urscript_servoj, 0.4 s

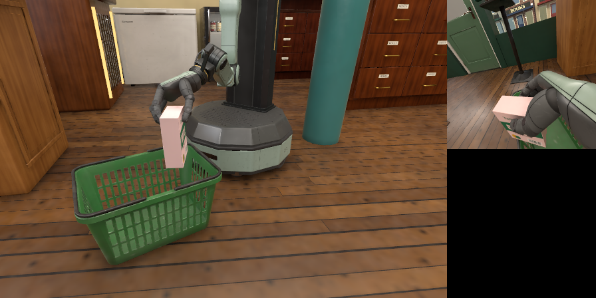R joints -24 -1 116 -30 -65 97, 625 156 429, 61 46 -65, 58 -82 -3, 45, tips 20 22 149, 27 85 150, 5 86 149, -17 86 145. Torso joints 153. Camera 1101 649 656, -75 -50 -44, -56 83 0
servoj([-0.4213, -0.0243, 2.0230, -0.5294, -1.1335, 1.6966])
rq_move(156)
set_thumb([0.020, 0.022, 0.149])
set_index([0.027, 0.085, 0.150])
set_middle([0.005, 0.086, 0.149])
set_ring([-0.017, 0.086, 0.145])
set_torso([0.153])

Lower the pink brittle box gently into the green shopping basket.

servoj([-0.2068, 0.0579, 1.9068, -0.4177, -1.0339, 1.5685])
rq_move(188)
set_thumb([0.021, 0.039, 0.146])
set_index([0.027, 0.075, 0.148])
set_middle([0.005, 0.082, 0.148])
set_ring([-0.016, 0.084, 0.145])
